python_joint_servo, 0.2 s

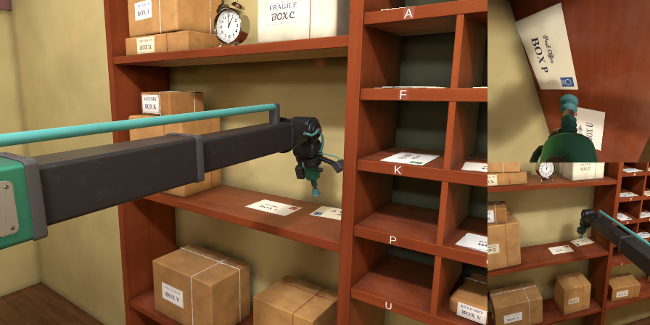R joints -45 92 251 275 0 -71 82, 808 763 1027, 26 25 -93, -56 -75 -35, 40. Torso joints 678. Camera 512 -252 1314, 9 98 -19, 100 -10 -1
arm.servo_j([-0.790, 1.600, 0.251, 0.275, -0.009, -1.236, 1.439])
arm.gripper.move(0.040)
torso.move(0.678)

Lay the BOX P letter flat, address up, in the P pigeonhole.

arm.servo_j([-0.795, 1.596, 0.267, 0.291, 0.001, -1.311, 1.454])
